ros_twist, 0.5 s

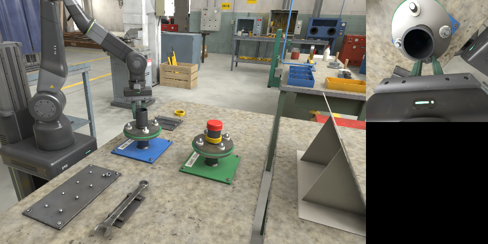R 375 166 127, 0 0 -100, -80 -60 0, 25. Base. Camera 910 -653 523, -35 85 -40, 92 39 3

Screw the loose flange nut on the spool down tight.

twist: {linear: {x: 0.000, y: 0.000, z: 0.000}, angular: {x: 0.00, y: 0.00, z: 2.24}}
gripper: {position: 0.025}
cmd_vel: {linear: {x: 0.000, y: 0.000}, angular: {z: 0.000}}
